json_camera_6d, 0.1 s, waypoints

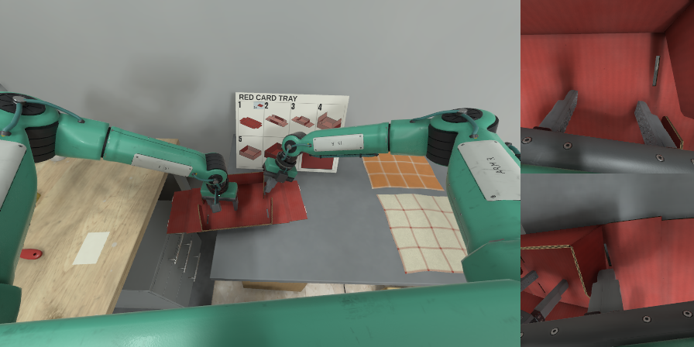R 29 56 768, -41 72 57, 91 24 35, 0. L -132 118 747, 0 63 78, -100 -7 6, 76. Base. Head -4 50. Camera 1526, 0 -64 -77
{"right": {"position": [0.029, 0.056, 0.768], "rotation": [-0.112, -0.657, 0.746, 0.907, 0.239, 0.346], "gripper": 0.000}, "left": {"position": [-0.132, 0.118, 0.747], "rotation": [-0.085, 0.773, -0.629, -0.996, -0.065, 0.055], "gripper": 0.076}, "base": [0.000, 0.000, 0.000], "head": [-0.076, 0.878]}

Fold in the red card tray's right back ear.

{"right": {"position": [-0.005, 0.053, 0.776], "rotation": [-0.113, -0.656, 0.746, 0.908, 0.238, 0.346], "gripper": 0.000}, "left": {"position": [-0.133, 0.125, 0.753], "rotation": [-0.088, 0.769, -0.633, -0.996, -0.067, 0.058], "gripper": 0.076}, "base": [0.000, 0.000, 0.000], "head": [-0.076, 0.878]}
